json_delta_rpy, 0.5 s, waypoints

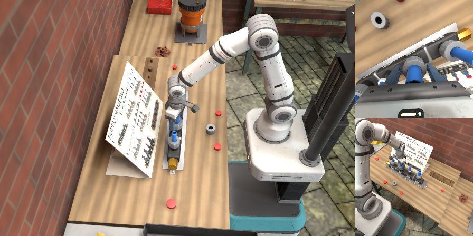R 491 18 99, 1 0 -100, 43 90 0, 68. Base. Camera 476 941 1276, 1 -63 -78, -100 -2 1

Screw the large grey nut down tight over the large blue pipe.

{"arm": {"position": {"x": -0.2, "y": 0.3, "z": 0.1}, "grip": 0.49}, "base": {"forward": 0.2, "left": 0.0, "turn_left": 0.0}}
